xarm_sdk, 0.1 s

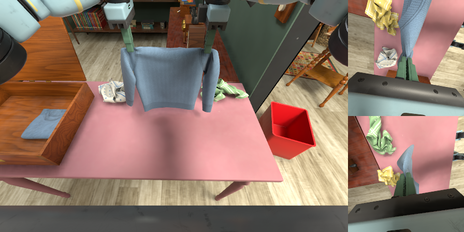R 638 -109 309, 0 1 -100, -100 1 0, 3. L 643 142 311, 0 -1 -100, -100 1 0, 3. Base. Head 0 52. Camera 183 0 536, 62 0 -79, 0 -100 0
right.set_servo_cartesian([637.7, -108.7, 309.3, 179.9, 0.8, -90.5])
right.set_gripper_position(24)
left.set_servo_cartesian([642.5, 141.6, 311.5, -179.7, -0.5, -90.4])
left.set_gripper_position(24)
base.move(0.0, 0.0, 0.0)
head.move(0.0, 52.0)

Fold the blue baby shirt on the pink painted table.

right.set_servo_cartesian([656.4, -108.8, 300.8, 180.2, 0.7, -90.5])
right.set_gripper_position(0)
left.set_servo_cartesian([660.6, 141.5, 302.7, -179.7, -0.3, -90.4])
left.set_gripper_position(0)
base.move(0.1, 0.1, 0.0)
